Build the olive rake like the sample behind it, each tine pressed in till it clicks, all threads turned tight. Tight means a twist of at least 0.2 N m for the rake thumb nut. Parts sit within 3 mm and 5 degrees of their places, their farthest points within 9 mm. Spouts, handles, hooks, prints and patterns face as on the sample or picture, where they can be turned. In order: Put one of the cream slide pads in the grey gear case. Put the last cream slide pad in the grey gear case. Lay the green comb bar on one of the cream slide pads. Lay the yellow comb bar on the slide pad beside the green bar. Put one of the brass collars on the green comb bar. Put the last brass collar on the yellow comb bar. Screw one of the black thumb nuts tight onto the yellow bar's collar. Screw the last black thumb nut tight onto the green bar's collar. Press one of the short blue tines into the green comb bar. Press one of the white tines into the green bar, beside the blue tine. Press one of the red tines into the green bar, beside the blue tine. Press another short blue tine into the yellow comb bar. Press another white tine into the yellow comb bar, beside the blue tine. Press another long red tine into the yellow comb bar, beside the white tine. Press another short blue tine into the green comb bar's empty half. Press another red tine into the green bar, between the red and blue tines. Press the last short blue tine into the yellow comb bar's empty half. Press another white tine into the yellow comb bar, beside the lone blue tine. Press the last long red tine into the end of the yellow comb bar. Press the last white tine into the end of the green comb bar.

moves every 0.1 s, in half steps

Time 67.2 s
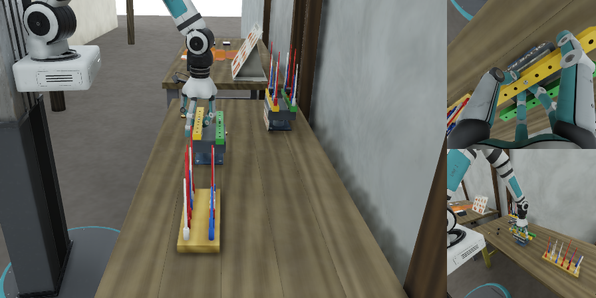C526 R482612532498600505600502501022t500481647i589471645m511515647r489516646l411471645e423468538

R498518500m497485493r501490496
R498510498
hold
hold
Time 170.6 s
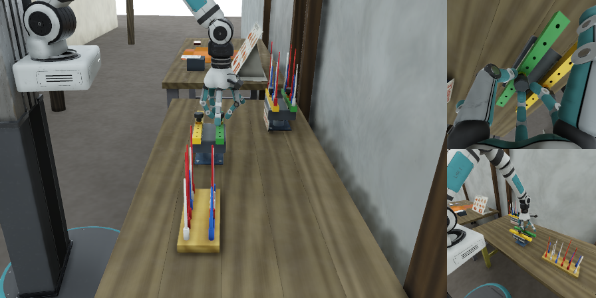C526 R498606535500600500405500532033t500475646i612463629m514520647r485521646l387464629e427470541

Ri501500500
Ri500501501
Ri500501501
R500500500500498500500t500503500m498497500r501498500
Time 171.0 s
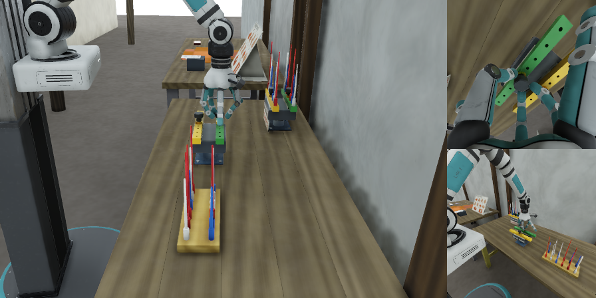C526 R498606535500600500404500529033t500475646i613464629m514520647r485521646l387464629e427470541

R500500500500494500500t500505500m497496500r502496500
R498498498500494500500m497496500
Rt500505500m500499500r503496500
Rt500505500r503497500
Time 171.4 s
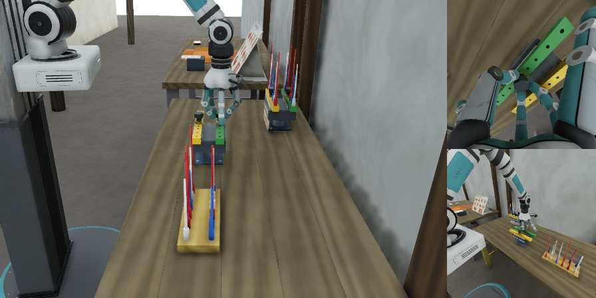C526 R498606535499600500403499526026t500480647i613464629m512517647r487517647l387464629e427471541

Rt500501500m499498499r501500500
R498500500500512500500t500503498i499500501m496495498r502498498l501500501
R498500500500540500500t500505496i496501504m495494497r503496497l504501504
R498498498500570498500t500505497i493502506m496496498r502496498l507502506
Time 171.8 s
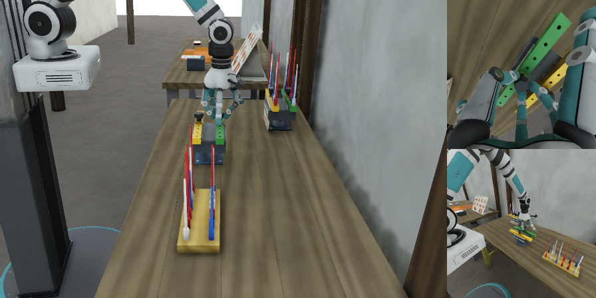C526 R498606535499600500406500533024t500480647i612464630m513517647r488517646l388464630e427471541

R498498498500590498500t500504498r501497499
R498498500500600500500t500505498i495501504l505501504
R500498500502604500500i495501504r502496498l505502504
R500498500500604500500i495502504l505502504
